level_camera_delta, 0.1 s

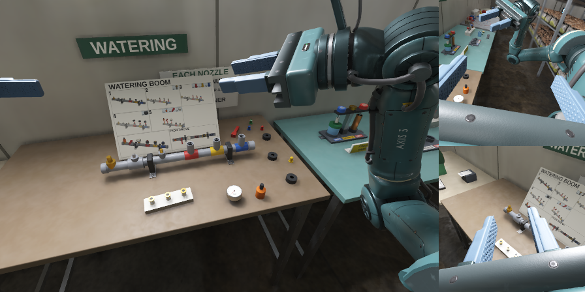R 24 107 322, -84 28 46, 40 -27 88, 41. L -228 99 193, 98 7 20, 20 0 -98, 110. Base. Camera 548, 0 60 80, 100 0 0

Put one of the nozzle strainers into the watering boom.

R471548507492501493495 L500500500
